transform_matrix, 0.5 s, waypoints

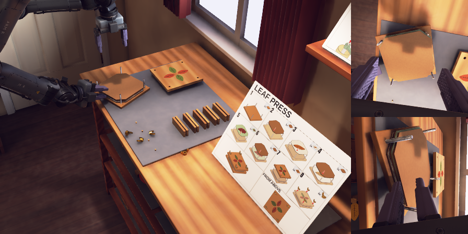R 199 -37 63, 81 38 -45, 41 19 89, 22. L 281 55 204, 0 0 -100, 100 6 0, 94. Base. Camera -77 -1310 1024, 32 69 -65, 91 -42 1
right matrix: -0.425 0.410 0.807 0.199 0.905 0.187 0.382 -0.037 0.005 0.892 -0.451 0.063; gripper: 0.022
left matrix: -0.063 0.998 -0.004 0.281 0.998 0.063 -0.003 0.055 -0.003 -0.004 -1.000 0.204; gripper: 0.094
base: 0.000 0.000 0.000

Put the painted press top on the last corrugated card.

right matrix: -0.425 0.401 0.812 0.198 0.905 0.208 0.371 -0.040 -0.020 0.892 -0.451 0.069
left matrix: -0.063 0.998 -0.004 0.287 0.998 0.063 -0.003 0.056 -0.002 -0.004 -1.000 0.202; gripper: 0.054
